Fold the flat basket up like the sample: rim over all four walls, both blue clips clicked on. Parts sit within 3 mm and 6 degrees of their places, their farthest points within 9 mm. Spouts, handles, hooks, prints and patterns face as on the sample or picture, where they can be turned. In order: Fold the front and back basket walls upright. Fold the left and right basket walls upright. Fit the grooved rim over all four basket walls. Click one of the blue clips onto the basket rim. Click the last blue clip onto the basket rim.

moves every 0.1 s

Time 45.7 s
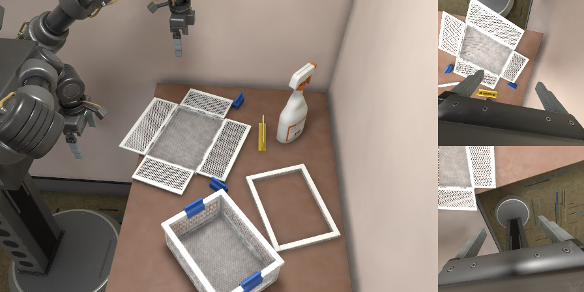C549 R406727450500600500488500401110e410644388 L470712544500600500512500599110e418640508

hold
B500500495
B500500481
L500500499 B500500462
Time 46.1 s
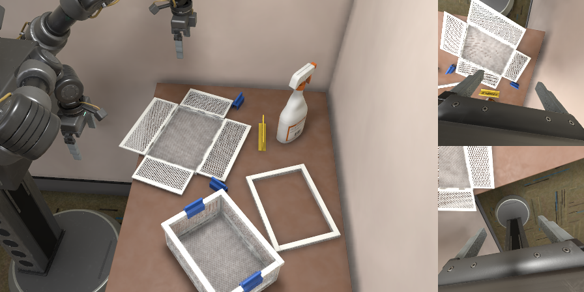C549 R405727448500600500484500401110e408644387 L473712540500600500516500599110e419640506

B500500446
R499500496 L500499495 B500500437
B500500435
B500500438
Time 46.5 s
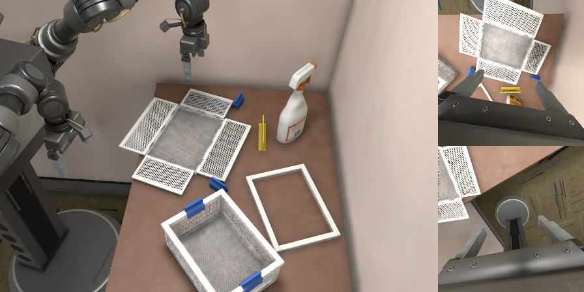C549 R400727434500600500467500406110e393644375 L483712512500600500533500594110e424640491

B500500449
B500500465
B500500484
R501500502 L501500503
